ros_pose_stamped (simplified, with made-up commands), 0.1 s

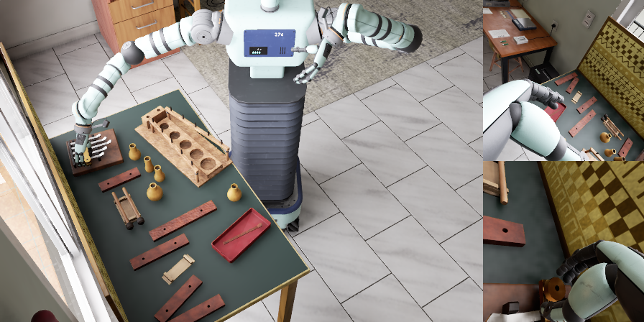R 368 -706 69, 0 0 -100, 95 -31 0, 38, tips 12 14 104, 18 64 105, 4 64 105. L 425 61 585, -16 -86 -49, -91 -7 41, 81, tips 13 10 103, 18 -89 104, 3 -89 105. Base. Camera 1551 -83 1535, -62 -1 -78, -1 100 -1
right_pose: {position: {x: 0.3679, y: -0.7060, z: 0.0691}, orientation: {x: -0.808, y: -0.589, z: 0.001, w: 0.000}}
right_gripper: {position: 0.0375}
right_thumb: {thumb_x: 0.0125, thumb_y: 0.0141, thumb_z: 0.1041}
right_index: {index_x: 0.0178, index_y: 0.0643, index_z: 0.1051}
right_middle: {middle_x: 0.0036, middle_y: 0.0641, middle_z: 0.1053}
left_pose: {position: {x: 0.4247, y: 0.0607, z: 0.5845}, orientation: {x: 0.696, y: -0.512, z: 0.220, w: 0.453}}
left_gripper: {position: 0.0806}
left_thumb: {thumb_x: 0.0127, thumb_y: 0.0103, thumb_z: 0.1033}
left_index: {index_x: 0.0178, index_y: -0.0890, index_z: 0.1043}
left_middle: {middle_x: 0.0034, middle_y: -0.0895, middle_z: 0.1053}
base: {forward: 0.0000, left: 0.0000, turn_left: 0.000}

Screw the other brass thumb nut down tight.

right_pose: {position: {x: 0.3676, y: -0.7059, z: 0.0689}, orientation: {x: -0.808, y: -0.589, z: 0.001, w: 0.000}}
right_gripper: {position: 0.0350}
right_thumb: {thumb_x: 0.0125, thumb_y: 0.0161, thumb_z: 0.1041}
right_index: {index_x: 0.0178, index_y: 0.0623, index_z: 0.1051}
right_middle: {middle_x: 0.0036, middle_y: 0.0621, middle_z: 0.1053}
left_pose: {position: {x: 0.4245, y: 0.0606, z: 0.5846}, orientation: {x: 0.696, y: -0.512, z: 0.220, w: 0.453}}
